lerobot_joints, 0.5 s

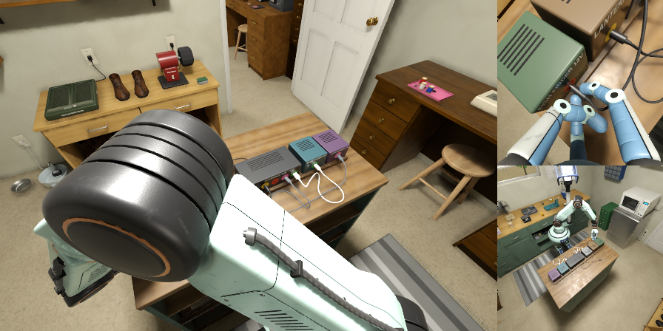R joints -53 36 108 -62 52 -86, 396 293 914, 49 -37 -79, -87 -21 -45, 17, tips 0 29 103, 12 1 146, -9 -3 142. Torso joints 278. Base. Camera 43 176 1527, 60 -28 -75, -43 -90 0
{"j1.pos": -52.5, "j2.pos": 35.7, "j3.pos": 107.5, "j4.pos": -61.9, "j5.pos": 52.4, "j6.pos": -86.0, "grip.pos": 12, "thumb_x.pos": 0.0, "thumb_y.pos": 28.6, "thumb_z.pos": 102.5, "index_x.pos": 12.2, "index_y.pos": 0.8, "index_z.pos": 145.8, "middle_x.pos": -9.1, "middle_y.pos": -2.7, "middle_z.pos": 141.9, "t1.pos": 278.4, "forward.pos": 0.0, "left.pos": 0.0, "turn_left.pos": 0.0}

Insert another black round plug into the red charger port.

{"j1.pos": -52.3, "j2.pos": 35.5, "j3.pos": 107.3, "j4.pos": -61.8, "j5.pos": 52.4, "j6.pos": -86.5, "grip.pos": 2, "thumb_x.pos": 0.0, "thumb_y.pos": 28.7, "thumb_z.pos": 102.5, "index_x.pos": -5.4, "index_y.pos": -3.5, "index_z.pos": 136.1, "middle_x.pos": 8.6, "middle_y.pos": -4.2, "middle_z.pos": 131.9, "t1.pos": 278.5, "forward.pos": 0.0, "left.pos": 0.1, "turn_left.pos": 0.0}
